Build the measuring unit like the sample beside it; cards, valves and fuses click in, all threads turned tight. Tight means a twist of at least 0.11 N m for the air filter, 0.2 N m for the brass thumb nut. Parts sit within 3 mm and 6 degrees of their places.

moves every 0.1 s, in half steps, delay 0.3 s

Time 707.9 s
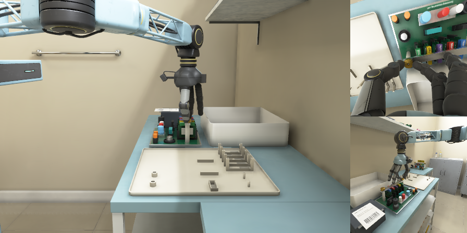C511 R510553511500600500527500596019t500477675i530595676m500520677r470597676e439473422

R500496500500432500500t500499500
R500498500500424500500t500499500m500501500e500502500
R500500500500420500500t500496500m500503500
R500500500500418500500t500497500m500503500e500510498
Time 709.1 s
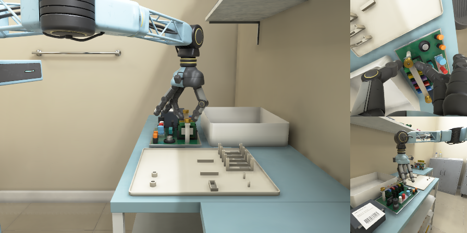C511 R510553511500600500406500534031t500472675i530618662m500526678r470613667e438474421

R500498500500418500500r500507494
R500500500500418500500r500506494e500504500
R500500500500418500500
R500500498500418500500r500503497
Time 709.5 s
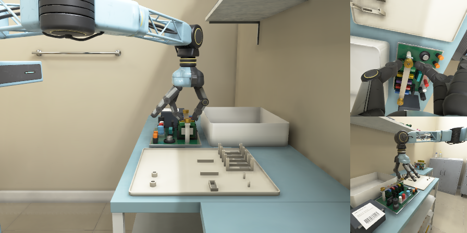C511 R510553511501600500404501473031t500472675i530625657m500526678r470619662e438475421

R500498498500418500500e500504498
R500500500500418500500
R500502500500418500500
R500502500500418500500r500505496e500506500
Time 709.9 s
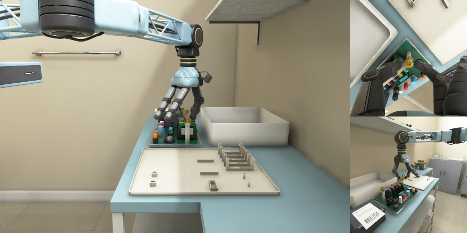C511 R510553511501600500431500427031t500472675i530625657m500526678r470620661e438474421

R500498500500420500500
R500500500500426500500r500502498
R498500500500442500500
R498500500500470500500e502506498
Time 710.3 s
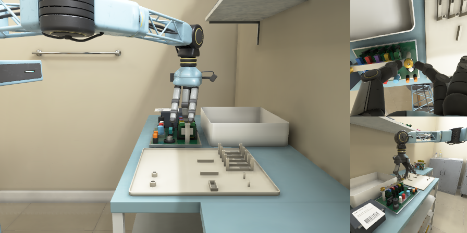C511 R510553511500600500486500401031t500472675i530625657m500526678r470623659e438475421

hold
hold
R500502500500504500500
R502502500500506500500t500504500m500496500
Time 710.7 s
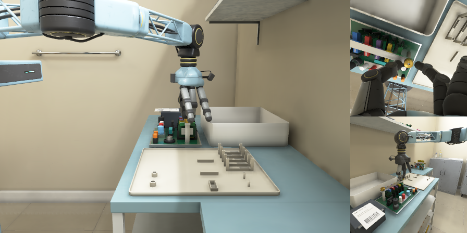C511 R510553511500600500528500404031t500472675i530625657m500526678r470625657e438476421

R502502500
Rt500504500m500496500
Rt500504500m500496500
R498500500500504500500t500504500m500496500
